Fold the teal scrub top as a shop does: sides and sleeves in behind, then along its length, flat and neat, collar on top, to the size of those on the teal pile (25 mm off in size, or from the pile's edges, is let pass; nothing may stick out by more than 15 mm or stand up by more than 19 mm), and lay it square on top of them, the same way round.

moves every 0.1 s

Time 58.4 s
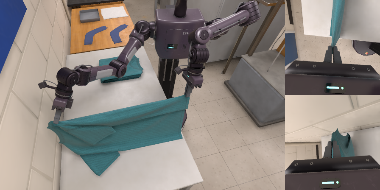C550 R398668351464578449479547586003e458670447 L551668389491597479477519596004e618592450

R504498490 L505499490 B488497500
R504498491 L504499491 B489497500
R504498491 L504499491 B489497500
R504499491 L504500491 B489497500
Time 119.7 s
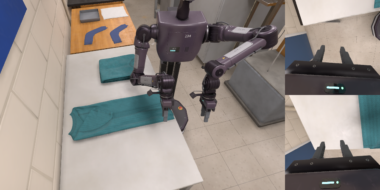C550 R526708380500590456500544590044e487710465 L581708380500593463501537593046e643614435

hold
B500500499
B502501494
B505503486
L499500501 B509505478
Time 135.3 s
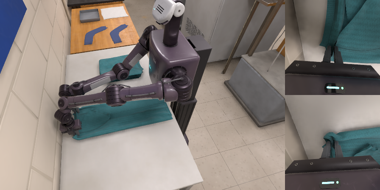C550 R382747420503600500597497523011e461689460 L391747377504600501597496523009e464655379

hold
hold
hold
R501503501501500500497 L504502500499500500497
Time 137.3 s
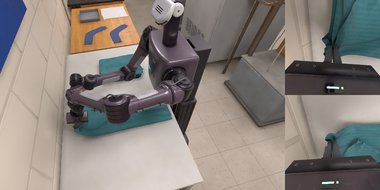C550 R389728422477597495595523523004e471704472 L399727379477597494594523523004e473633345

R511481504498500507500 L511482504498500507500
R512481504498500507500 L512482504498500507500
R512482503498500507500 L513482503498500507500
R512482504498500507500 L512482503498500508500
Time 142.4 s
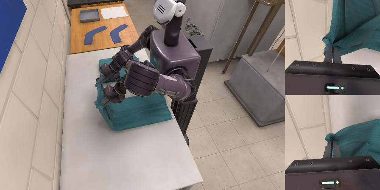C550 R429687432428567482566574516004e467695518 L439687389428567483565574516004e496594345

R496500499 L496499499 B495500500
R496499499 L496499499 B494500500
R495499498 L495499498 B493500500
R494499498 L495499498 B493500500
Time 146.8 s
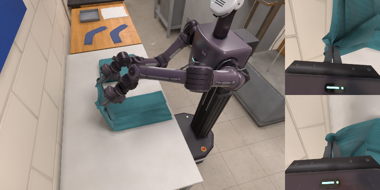C550 R430687431428567482565574516004e528697489 L440687388428567482565574516004e548610362

R486499497 L487500497 B485500500
R487499497 L487499496 B485500500
R488498497 L488499497 B486500500
R489498497 L489498497 B486500500
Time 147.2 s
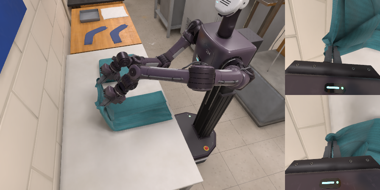C550 R429687430428568482566574516004e533693487 L440687388428567482565574516004e551613366

R488498498 L489499497 B486500501
R489499498 L489499498 B487500501
R490498498 L489498498 B488500500
R490499498 L489499497 B488500500
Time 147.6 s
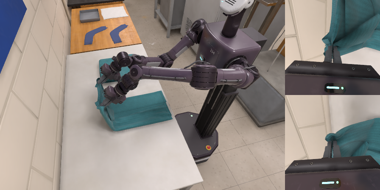C550 R430687430428567482565574516004e536690486 L440687388428567482565574516004e555615370

R490499498 L491499498 B488501500
R491498498 L492499498 B489501500
R492499498 L492499497 B490500500
R492499498 L492499497 B490500500
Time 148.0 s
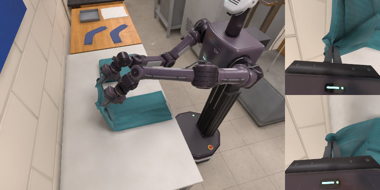C550 R430687430428567482565574516004e539686484 L440687387428567482565574516004e557618373

R492499499 L492498498 B490500500
R493498499 L493498499 B491500500
R495498499 L495499499e492506512 B492500500
R495499499 L495499499 B493500500
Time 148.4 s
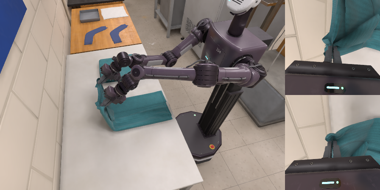C550 R430687430428567482565574516004e542683484 L440688388428567482565574516004e560619377

R495499499 L495498499 B493500500
R495499500 L495499499 B494500500
R496499500 L497499499 B494500500
R497498500 L498499499 B495500500
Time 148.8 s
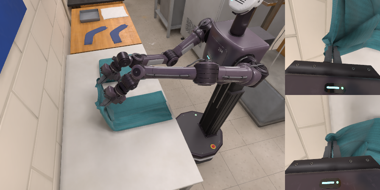C550 R430687430428567482565574516004e543681483 L440687388428567482565574516004e561621380

R498499500 L498499499 B496500500
R498498500 L498498499 B497500500
R499499500 L499499500 B497500500
R500499501 L500499500 B497500500
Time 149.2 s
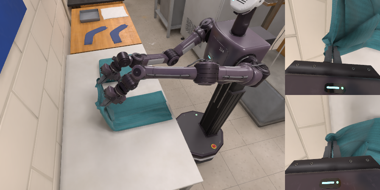C550 R430687430428567482565574516004e544679483 L440687388428567482565574516004e562622381

R501499501 L501499500
R501498501 L501498500
hold
hold
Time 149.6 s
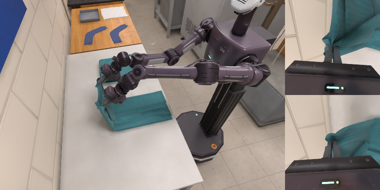C550 R430687430428567482565574516004e544679483 L440687388428567482565574516004e562622382

hold
hold
hold
hold
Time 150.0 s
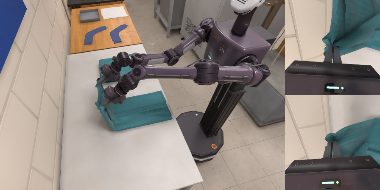C550 R430687430428567482565574516004e544679483 L440687388428567482565574516004e562622382

L502499501
hold
hold
L502499500
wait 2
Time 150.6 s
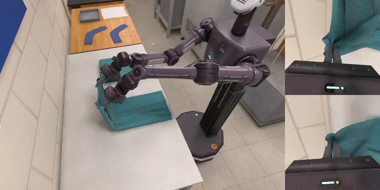C550 R430687430428567482565574516004e544679483 L440687388428567482565574516004e562622382

R504496501 L504497501
R506493502 L506493502
R510490504 L510488503e502500493
R513486505 L513485503e504500489
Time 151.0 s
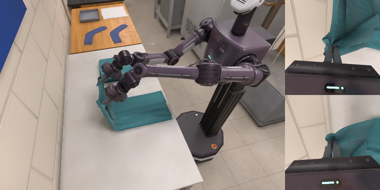C550 R433684431428567482565574516004e545680483 L442684389428567482565575516004e563621379

R516485505 L516485503e505498488
R518485506 L517485505500501500500e506495489
R518486506500501501500 L518486505
R519490506 L519489505
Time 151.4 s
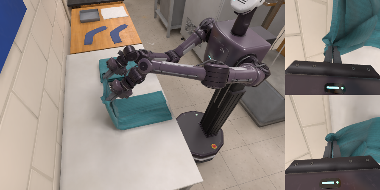C550 R440679433428567482565574516004e546684486 L450678390427567483565575516004e567617373

R520492506 L520492506
R521493506 L521493506
R522494507 L522494506
R523495506 L523495505
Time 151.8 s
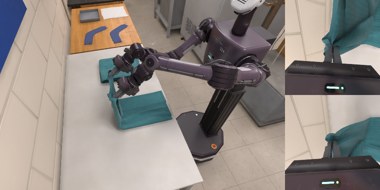C550 R448676435428567482565575516004e548688490 L457676392427567483565575516004e572613367

R523496506 L523496506
R522498506 L523497506e507493495
R520500506 L521500506
R519502506 L520502505
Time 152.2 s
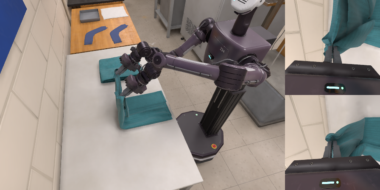C550 R457675437428567482565575515004e550693495 L467675394427567483565575516004e576610363

R519505505 L519506505
R518509505 L518509505
R518512505 L518512505
R517514505 L518514505
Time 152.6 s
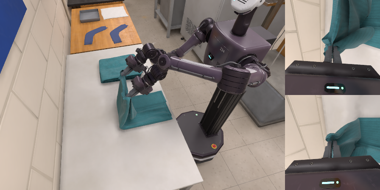C550 R466680439428567482565575516004e553697501 L476680396427567483565574516004e578610360

R517516505 L517516505
R517517505 L517517505
R517518505 L517518504e499504499
R517518505 L517518504
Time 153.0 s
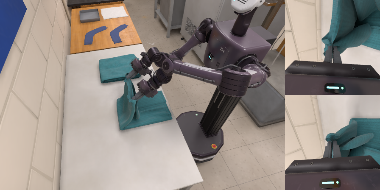C550 R473688441428567482565574516004e557702508 L483688398428567483565574516004e579612358

R517517505 L517517504
R516516505 L517516504
R516515504 L516515504
R517515504 L516515505
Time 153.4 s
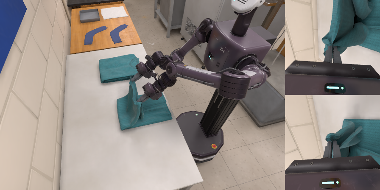C550 R480696443428567482565575515004e561705515 L490695400427567483565574516004e579614357

R517515504 L517515505499500501500
R516514504500500501500 L517515504
R516515505 L516515504e497504501
R516515505500500501500 L516515504
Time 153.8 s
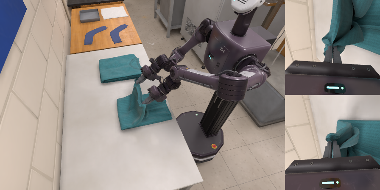C550 R487703444427566483564575515004e564706522 L497702401427566483564575515004e578616356

R516515504 L516515505500500501500
R516515504 L516515505
R516515504500500501500 L516515504
R516515504 L516515504499500501500
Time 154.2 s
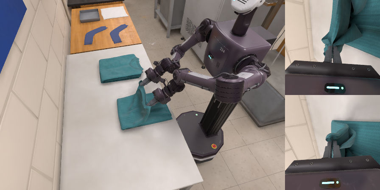C550 R494710446426565483563576516004e566705530 L504709403426565482564576515004e576619357

R517515504 L516515504
R516515504499500501500 L516515504e494507504
R516515504 L516515504500500501500e494507504
R517515504 L516515504e493510504
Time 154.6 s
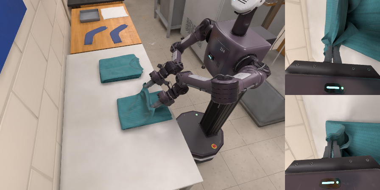C550 R500717448426564482563576515004e566702538 L510717405426565482563576515004e574623358

R516515503500500501500 L517515504500500501500e493511504
R516515503 L516515504e493511505
R516515503500500501500e489486510 L516516504500500501500
R517515503500500501500e487485507 L516516504
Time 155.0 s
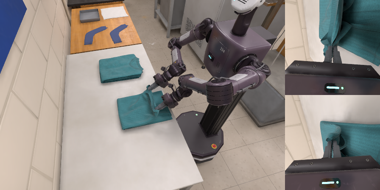C550 R507724449425563482562577515004e561695543 L517724406425564482562577515004e571628360

R517515504500500501500 L516515504499500501500
R517516504 L516515504499500502500
R516515504500500501500 L516515504
R517515503 L516515504
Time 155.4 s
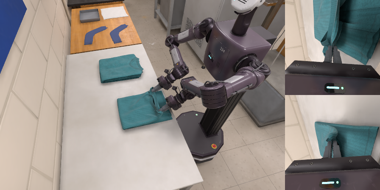C550 R514731451424562481561578515004e555689543 L524731408424562482561578514004e568635362

R515514503500500501500 L515514503500499501500
R514512503 L513512503e495516507
R511508502 L510508503e495510506
R507505502500501501500e493497492 L507505502e498506503
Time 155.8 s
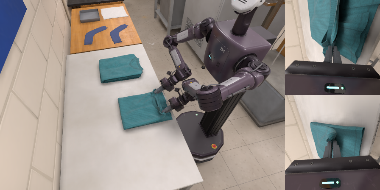C550 R518736452424562482560578514004e551687539 L528736409424562482560579515004e566642364

R504502501e496498496 Le500502501
Re499500499 L502500500
hold
hold
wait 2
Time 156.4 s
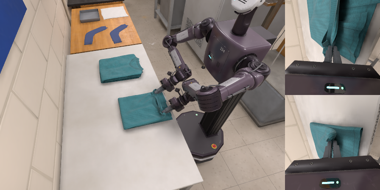C550 R518736452423562482560579514004e549686538 L528736409424562482560579515004e567643364

R503499500
hold
R503499500
hold
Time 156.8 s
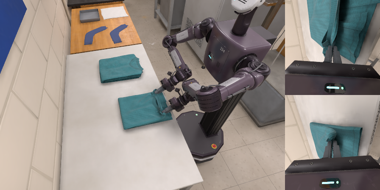C550 R519737452423562482560579514004e549686537 L528736409424562482560579515004e567643364

hold
hold
hold
R504499500 L503500501
R506500500e495497498 L505501502500500501500
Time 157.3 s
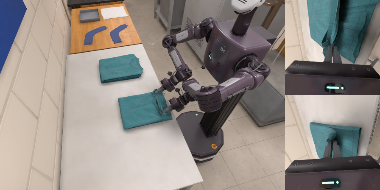C550 R519737452423562482560579514004e548686537 L529736409424562482560579515004e567644364

R508502500e491493494 L507502502e502511498
R510503500500499501500e488490489 L509503503e504515495
R513505500500499500500e483483483 L510505503e505516495
R512506502500500500500e480477479 L510506503e505516495
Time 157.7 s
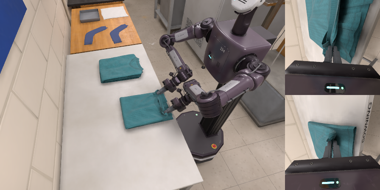C550 R523739452424561481560579514004e542680531 L532739410423562482560579515004e568651362

R509506503e484481482 L510507502499501501500e505514496
R508506503e491489487 L508506503e503510498
R507505502e496494493 L506505502500500500500e503505499
R506502501e499497497 L504503502e501502499
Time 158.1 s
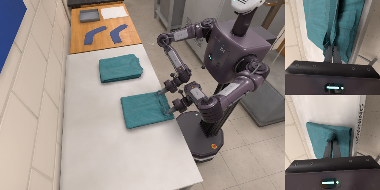C550 R525742453423561481559579514004e537673524 L535742411423561482560579514004e571657359

Re501500501 Le499499501
L502499501
hold
hold
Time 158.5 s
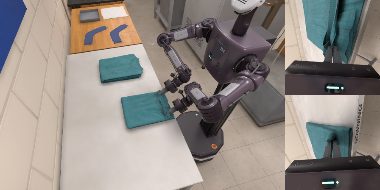C550 R525742453423561481560579514004e536672523 L535742411423561482560579514004e571657359

R502499501501500500518 L502498501500500500519
hold
R503498500e500498502 L501498500
R502497500e499495501
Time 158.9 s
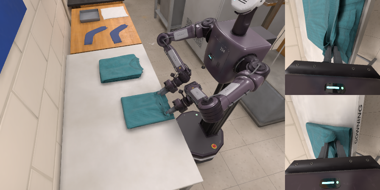C550 R525742453423562482560579515022e536672524 L535741411423561482560579514013e571656359

Re501499504 L501498501
L501498501
R502498500e501499506 L501497501500499500500
Re500497504
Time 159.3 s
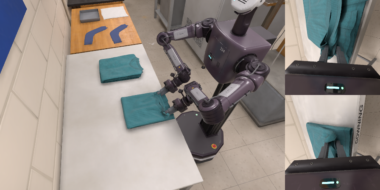C550 R525741454423561482559579515022e536670524 L535741411423562481560579515023e572658358

R502498500
hold
hold
hold
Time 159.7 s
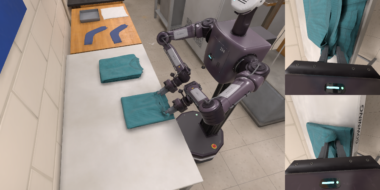C550 R525741453424562482560579515022e536670525 L535741411423561481560579515023e573659358

hold
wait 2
R506498501 L504498502
R510497502500501500500e494488488 L508497503500500499500e509510491
R514496502500501499500e492483487 L513496503e519518483
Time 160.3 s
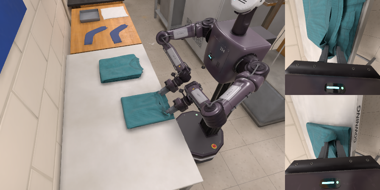C550 R527741454424562482560578515022e534667522 L536740411424562481561578515023e575662356

R517495503e493482493 L516495504500500499500e525523482
R516493503500500498500e496486501 L516493505501501498500e525522485
R514491503500500497500e500496510 L512490504501501498500e525519488
R510492503501501495500e508514531 L507490503501500496500e529521488
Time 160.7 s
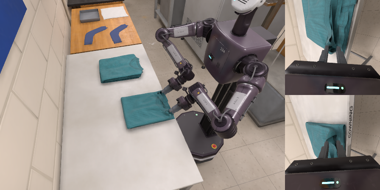C550 R533738455426565482563576515022e532660519 L542737412426565483563576515023e588673348

R505491501502500493500e519532548 L503491504502500493500e538529491
R501491501502500492500 L501490505502501492500e545537498
R500491502502500493500 L500489505502501494500e547542508
R500492502501500495500 L500490502502500495500e547543517
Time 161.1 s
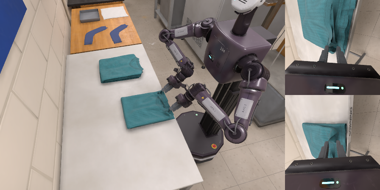C550 R533734455434574485572568517022e541674537 L542734414434574485572568517023e608689347

R501493500501500495500 L500490502501500496500
R501492500501500495500 L500489500501500495500
R501490501502500494500 L499487499501500494500
R501486501502500492500 L501486498501499493500e544540581
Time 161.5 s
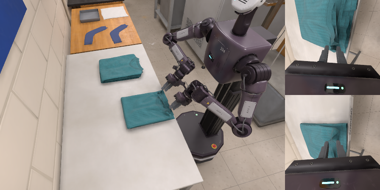C550 R533730455441580487578560518022e550683542 L542729414441580487578560518023e630710368

R502485501502500491500 L502485497501499492500e531527585
R502485500502500491500 L501485497502499491500e514514582
R501485499502500493500 L500485499502500492500
R500489499501500495500e504507495 L500487500501500495500
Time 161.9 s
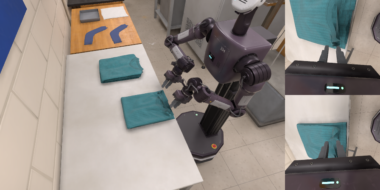C550 R533724455452587488585549520022e553689541 L543724413453588489585548520023e640718404

R500493499501500497500e505507498 L500491501500500497500
hold
R502498500
R501499500500500500500
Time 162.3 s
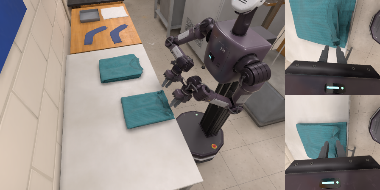C550 R533723455454588489586547520022e554691540 L542722413455588489586547520023e638718409

hold
hold
L501499500e500500494
Le502501482
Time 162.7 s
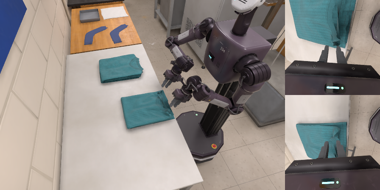C550 R533723455454588489586547520022e554691540 L542722413455588489586547520023e638718408

Le503501473
R502499499 Le503500471
Le502499471
Le501498472
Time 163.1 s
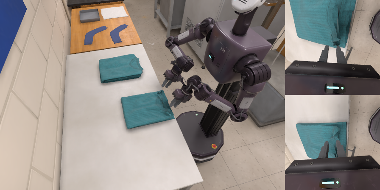C550 R533723455454588489586547520022e554691540 L542722413455588489586547520023e639718396

Le499497473
Le498496474
R500499500500500500492 L500499500500500500492e496496478
R497499499500500499500 L498500499e494499492
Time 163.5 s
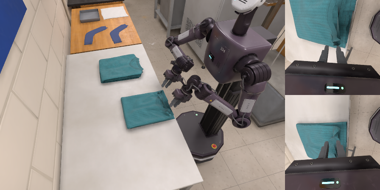C550 R533723455454588489586547520022e554691540 L542722412455588489586547520023e639716385

R493500498500500498500e507511495 L494500498501500498500e492503508
R488501496501500497500e512517490 L488500496501500496500e486505519
R483501495502500495500e514520485 L483501494501499495500
R479502494502500494494e513520480 L480502493502499495494
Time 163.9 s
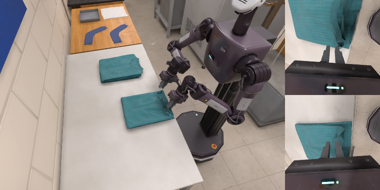C550 R527723454459591490588542521014e558697536 L537723411459591490588542521015e633718391

R478503494502500494500e510516477 L480503493502500494500
R480504494502500494500e509514477 L482503493502500493500
R482504494502500493500e510514476 L483504494502500493500
R485506495502500493500e511514476 L485506496501500493500
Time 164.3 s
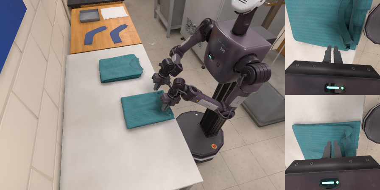C550 R517725451471595493593530522006e563704526 L527725408471595494593530523007e622718400

R487507496501500493500e510511477 L486507496501500493500
R487510497502500493503e510510476 L488510496502500493503
R488514497502500492503e511509475 L489514497502500492503
R491519497502500492503e509507476 L491519497502500492503
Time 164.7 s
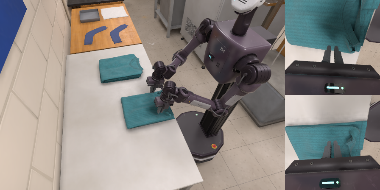C550 R511731449483598496596517523009e567708515 L521731406483598496596518523010e613716404

R493521498502500492503 L493521498502499492497
R498520500502500494500 L497520499502500494500
R502516501501500497500 L501516500501500497500
R504511501 L504511501500500499500
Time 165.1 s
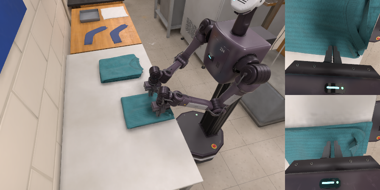C550 R510739449491600498597509523009e570710509 L520739406491600498597509524003e610715405

R504507501500500500500 L505507501
R503503501500500500503 L503504501500500500500
R501500500500500500497
hold
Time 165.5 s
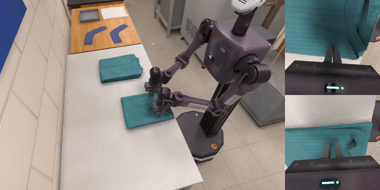C550 R511741449491600498597509523011e571711509 L521741406491600498597509523003e611716405

R500499500500500500495
R501499500500500500497
R501499500500500500504
hold
